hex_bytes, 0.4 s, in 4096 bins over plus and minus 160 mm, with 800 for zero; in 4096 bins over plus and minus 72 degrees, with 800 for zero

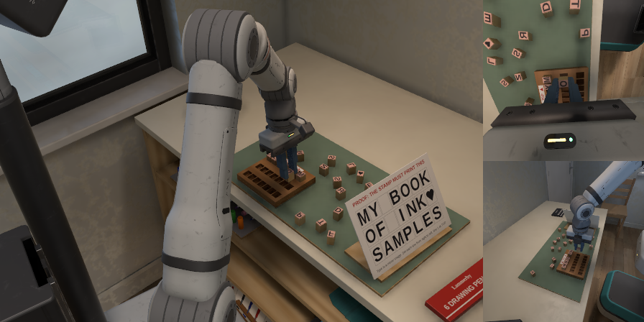R 49 797 959, 7 99 -9, -77 0 -63, 18. Camera 876, -5 62 78, 100 8 0

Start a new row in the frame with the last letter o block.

7F780683C8048017F8FFF
